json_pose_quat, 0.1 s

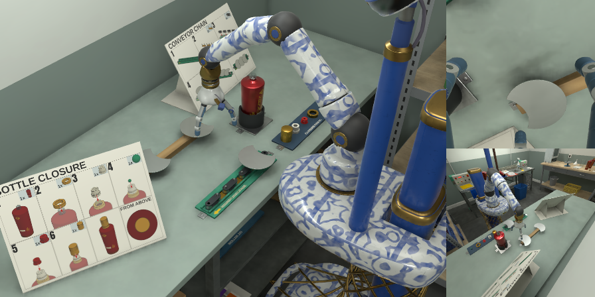R 578 -42 99, -2 1 -100, 87 49 -1, 142, tips 0 -78 146, 69 40 147, -69 40 147. Base. Camera -360 1182 1253, 45 -62 -64, -81 -59 0
{"arm": {"position": [0.578, -0.042, 0.099], "rotation": [0.010, -0.503, -0.864, 0.003], "gripper": 0.142, "thumb": [0.000, -0.078, 0.146], "index": [0.069, 0.040, 0.147], "middle": [-0.069, 0.040, 0.147]}, "base": [0.000, 0.000, 0.000]}

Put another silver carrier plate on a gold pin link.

{"arm": {"position": [0.625, -0.045, 0.092], "rotation": [0.005, -0.498, -0.867, 0.003], "thumb": [0.000, -0.079, 0.146], "index": [0.069, 0.040, 0.146]}}
